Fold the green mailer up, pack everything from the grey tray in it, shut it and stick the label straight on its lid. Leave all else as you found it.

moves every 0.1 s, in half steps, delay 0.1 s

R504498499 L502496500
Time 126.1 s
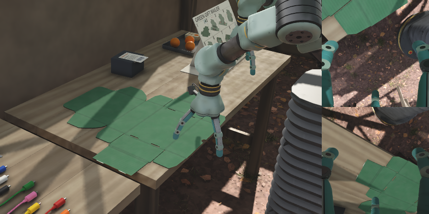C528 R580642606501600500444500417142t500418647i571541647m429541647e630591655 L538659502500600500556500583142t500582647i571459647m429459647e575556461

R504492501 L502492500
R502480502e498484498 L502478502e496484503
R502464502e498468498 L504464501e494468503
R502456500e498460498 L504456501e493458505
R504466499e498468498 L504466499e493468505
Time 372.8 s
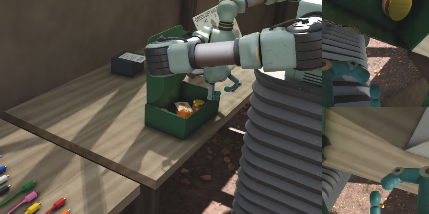C528 R569658647501600497566502575083t500389626i516510608m484509609e636578653 L563662575534593513463500593084t500612626i516491608m484490608e507600507

R397494573507458500500
R396502550496464505500
R405510529485470510500
R431520500474482516500
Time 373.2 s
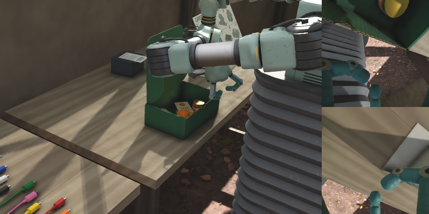C528 R552658661502600501546499589083t500389626i516510608m484509609e618578648 L564662576535593514462500593084t500612626i516491608m484490608e507601508

R454524476467494519500
R472528461461502521500
R477526455461504518500
R484518464472502513500
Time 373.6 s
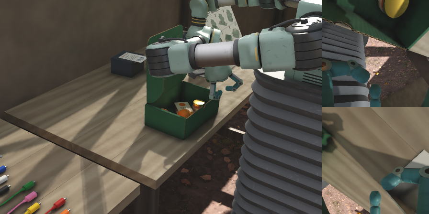C528 R541662659492598482539520590083t500389626i516510608m484509609e610585644 L564662576535593514463500593084t500612626i516491608m484490608e507601508

hold
hold
hold
hold
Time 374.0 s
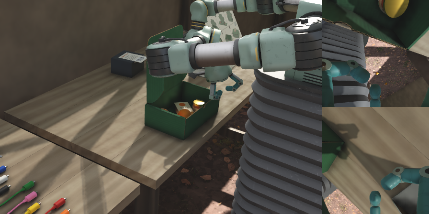C528 R539665655487595470538533586083t500389626i516510608m484509609e609590643 L564662576535593514463500593084t500612626i516491608m484490608e507601508

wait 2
R503496493 L498498497
hold
R503494493
hold
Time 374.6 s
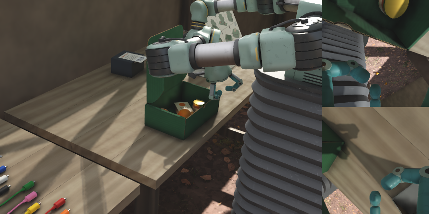C528 R539665654487595470538533586083t500389626i516510608m484509609e609590643 L564662576535593514463500593084t500612626i516491608m484490608e507601508

hold
hold
L502516496
L503532498
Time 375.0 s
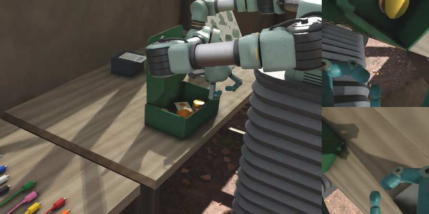C528 R539664654487595470538533586083t500389626i516510608m484509609e609590643 L564662576535593514463500593084t500612626i516491608m484490608e507601508

L503538498
R504496492 L500532497
R522492482 L500526497
R543488471501502502500 L500524497
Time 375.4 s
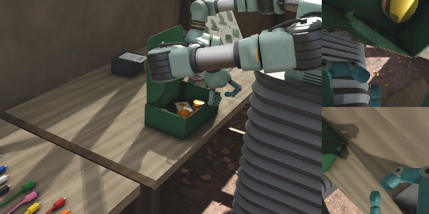C528 R539664654487595470538533586083t500389626i516510608m484509609e610590643 L564668576535593514463500593084t500612626i516491608m484490608e508605508

R561486461504508499500 L500516497
R570488453508514497500
R571490444508524494500t500499500 Lt500498502
R569492438510532493500 Lt500496502
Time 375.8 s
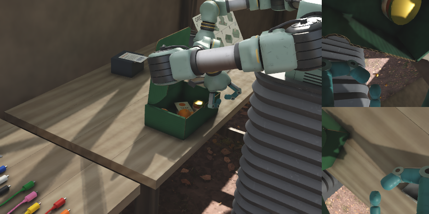C528 R549663648486596474544529585083t500389627i516510608m484509609e623587649 L564670576534593516463498593085t500613625i516491608m484490608e509606507

R561490434510538493500 Lt500495503
R551490434510540493500 Lt500495503
R543488433507540493500e526484506
R536488433507540493500e512484503 Lt500499502
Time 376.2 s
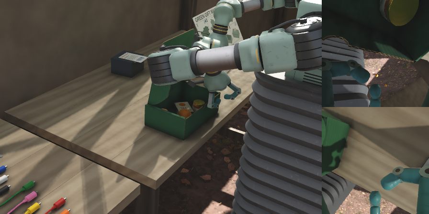C528 R560662638485598484564522574083t500389627i516510608m484509609e636585652 L564670577534593517463497593083t500610627i516491608m484490608e508606507

R530486432509538491500t500499498e501488502 Lt500500502
R524486431507538490500 Lt500500502
R513484432507540490500 Lt500499502
R497480434506540491500t500500499 Lt500498503
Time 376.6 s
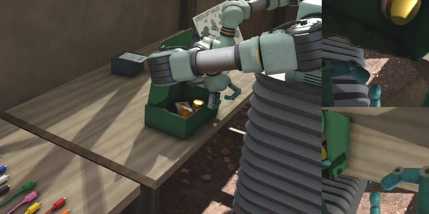C528 R565660627488599491581515556083t500389627i516510608m484509609e638583653 L564670576534593516463497593085t500613626i516491608m484490608e508607507

R484478433504542492500t500499499 Lt500496503
R478478432503542490500t500498499 Lt500495503
R471476435503542488500 Lt500497501
R463476438503540488500 Lt500497501
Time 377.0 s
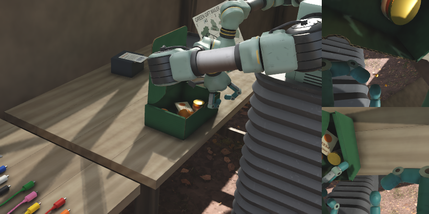C528 R563657616491600497594509534083t500390627i516510608m484509609e630582651 L564670577534593517463497593084t500612626i516491608m484490608e508607507

R452480446503538488500t500497498 Lt500495502
R442486453501536492500 Lt500495503
R435492468501532494500 Lt500497502
R436500479500526497500 Lt500500502
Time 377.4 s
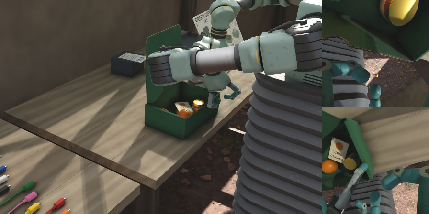C528 R555654607498600500599502511083t500389627i516510608m484509609e615582647 L563670577533593517463497593082t500609627i516491608m484490608e508607507

R456502490500516500500t500500499
R483500497500506500500 Lt500500502
R529496506501490502500 Lt500500502
R568494516501476502500 Lt500499502
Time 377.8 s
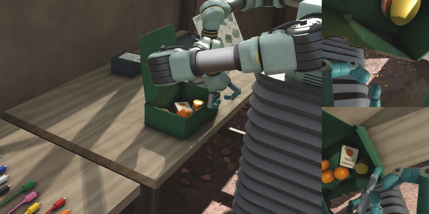C528 R548654606498600500600502502083t500390627i516510608m484509609e607583643 L564670576534593516463497593085t500613626i516491608m484490608e508607507

R592498535500464503500 Lt500497502
R593506554499460506500t500498499 L500500497t500500499
R573516571497458510500 L498478494t500499500
R550516580496460515500 L491454484494500499500t500497501
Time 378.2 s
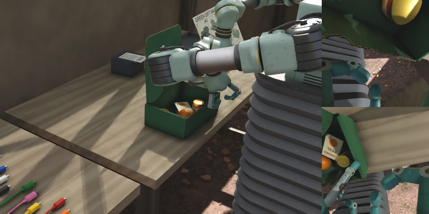C528 R562655613496600499597505523084t500388626i516510608m484509609e621581649 L564670576534593516463498593086t500614625i516491608m484490608e508607507

R527504576492462520500 L475436459498504501500
R514484568491466521500 L457436430503510505500
R506470560489468523500t500501500 L441456404510520510500
R499464554487468524500 L432478391515528514500t500501500
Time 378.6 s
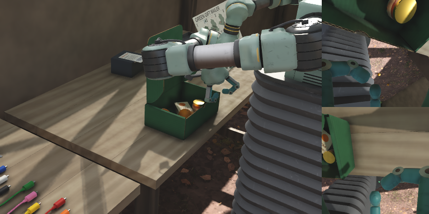C528 R567655626485599492588517544084t500387626i516510608m484509609e639582653 L559661569533593515466497594083t500611626i516491608m484490608e504600502

R488460553486468525500 L427496390517534517500
R479458550485468523500 L426502393520534518500
R462450547483468522500t500499500 L424508400521534519500e487470364
R449446542483468522500 L419512408523534518500
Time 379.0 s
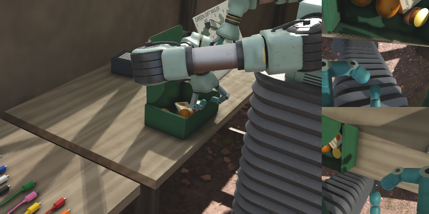C528 R564649635474594479575533557083t500389626i516510608m484509609e649581654 L546660550526594520486484598084t500612626i516491608m484490608e498594480

R437442535482466520500 L417520422526534516500
R429444531484466519500 L416528434528534515500
R414448524483466517500 L416532447529534514500
R403456515483468517500 L415534457529532514500
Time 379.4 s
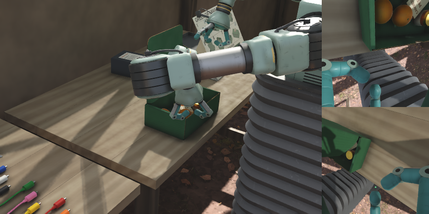C528 R553639641469588463558548566084t500388626i516510608m484509609e643580653 L531664537522593529508468594084t500612626i516491608m484490608e499591457

R397468497483472514500 L417540476531532512500
R402478479487476512500 L420548495533530511500
R420486456491484509500 L427558532533528511500
R440492440495488506500 L439562556529524509500
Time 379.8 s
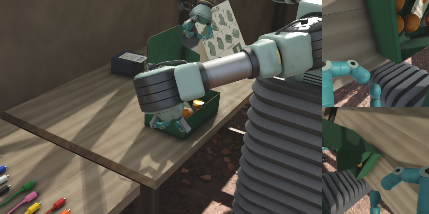C528 R535634640470581450542559569084t500388626i516510608m484509609e623580650 L517671534523588542528453584084t500612626i516491608m484490608e503593444

R453494430495492503500 L464546553519516506500
R461496432497494502500 L485522530
R475496451498496501500
hold
